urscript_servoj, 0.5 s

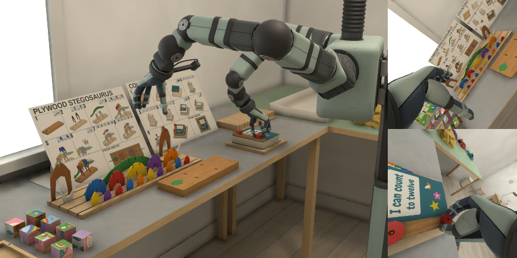R joints 105 14 28 86 66 -42 119, 401 -284 71, -1 0 -100, -90 -43 1, 22, tips 13 18 105, 20 53 105, 5 53 105, -8 36 47. L joints 148 61 37 92 50 -22 -79, 530 372 325, 0 1 -100, -91 41 1, 81, tips 13 10 103, 18 -89 104, 3 -89 105, -11 -90 102. Torso joints 749. Base. Camera -111 1612 694, 37 -88 -30, -92 -39 0
servoj([1.8387, 0.2527, 0.4829, 1.4935, 1.1542, -0.7400, 2.0761]) # right
rq_move(184) # right
set_thumb([0.013, 0.018, 0.105]) # right
set_index([0.020, 0.053, 0.105]) # right
set_middle([0.005, 0.053, 0.105]) # right
set_ring([-0.008, 0.036, 0.047]) # right
servoj([2.5784, 1.0653, 0.6432, 1.6133, 0.8711, -0.3811, -1.3760]) # left
rq_move(0) # left
set_thumb([0.013, 0.010, 0.103]) # left
set_index([0.018, -0.089, 0.104]) # left
set_middle([0.003, -0.089, 0.105]) # left
set_ring([-0.011, -0.090, 0.102]) # left
set_torso([0.749])
set_base([0.000, 0.000, 0.0000])

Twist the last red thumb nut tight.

servoj([1.9711, 0.0982, 0.3866, 1.9355, 1.0373, -0.1338, 1.6329]) # right
rq_move(144) # right
set_thumb([0.012, 0.014, 0.105]) # right
set_index([0.020, 0.061, 0.105]) # right
set_middle([0.005, 0.062, 0.105]) # right
set_ring([-0.008, 0.035, 0.051]) # right
servoj([2.5797, 1.0619, 0.6444, 1.6109, 0.8730, -0.3839, -1.3745]) # left
set_torso([0.748])
set_base([0.000, 0.000, 0.0003])
